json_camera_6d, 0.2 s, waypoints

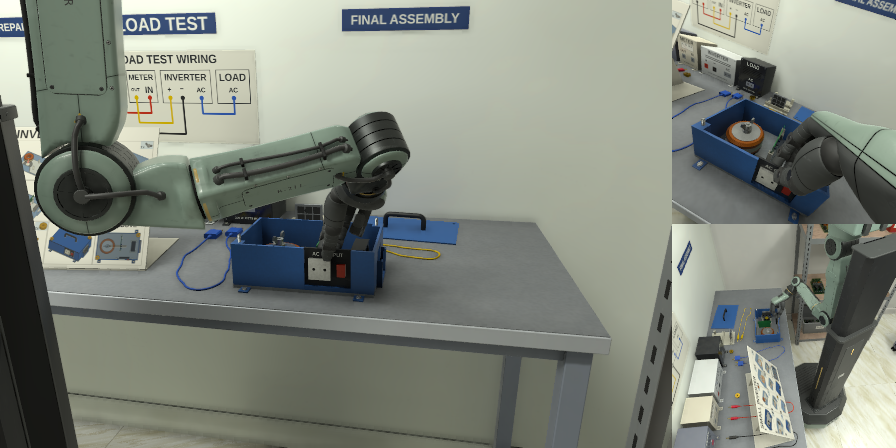R -12 41 852, -28 86 43, 15 -41 90, 0, tips 19 47 149, 30 65 149, 8 63 150, -14 52 68. Base. Camera 381, 0 -95 -30
{"arm": {"position": [-0.012, 0.041, 0.852], "rotation": [-0.950, -0.313, 0.012, 0.146, -0.406, 0.902], "gripper": 0.000, "thumb": [0.019, 0.047, 0.149], "index": [0.030, 0.065, 0.149], "middle": [0.008, 0.063, 0.150], "ring": [-0.014, 0.052, 0.068]}, "base": [0.000, 0.000, 0.000]}

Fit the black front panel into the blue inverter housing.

{"arm": {"position": [-0.012, 0.045, 0.853], "rotation": [-0.950, -0.312, 0.013, 0.146, -0.406, 0.902], "gripper": 0.000, "thumb": [0.019, 0.066, 0.142], "index": [0.028, 0.057, 0.146], "middle": [0.007, 0.053, 0.145], "ring": [-0.014, 0.052, 0.068]}, "base": [0.000, 0.000, 0.000]}
